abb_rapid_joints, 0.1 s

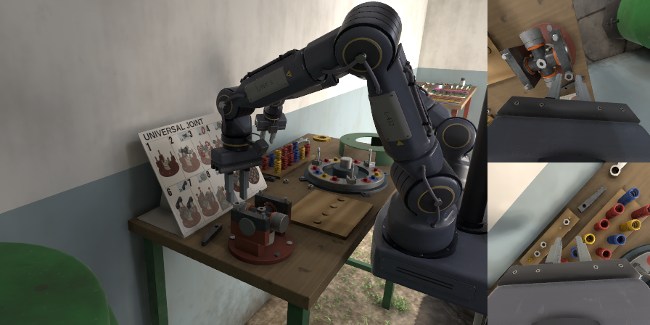R joints -13 57 -10 58 -40 54 67, 699 -215 962, 34 -31 -89, -67 -75 0, 27. L joints 33 20 26 98 -32 64 162, 438 344 1001, 0 0 -100, 39 92 0, 25. Torso joints 532. Base. Camera -43 1003 1375, 54 -77 -34, -82 -58 1
T_ROB_R: MoveAbsJ [-12.5,57.0,-9.8,58.2,-40.1,54.4,67.2], vmax, fine, tool0;
T_ROB_R: g_MoveTo 27.1;
T_ROB_L: MoveAbsJ [33.4,19.7,26.2,98.3,-31.8,64.3,162.5], vmax, fine, tool0;
T_ROB_L: g_MoveTo 25.4;
Set_torso [532.5];
Set_base [0.0,0.0,0.0];

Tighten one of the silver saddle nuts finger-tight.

T_ROB_R: MoveAbsJ [-7.2,64.7,-8.8,46.6,-38.7,54.5,62.3], vmax, fine, tool0;
T_ROB_L: MoveAbsJ [33.5,19.7,26.2,98.3,-31.7,64.3,162.3], vmax, fine, tool0;
Set_base [0.0,0.3,0.0];
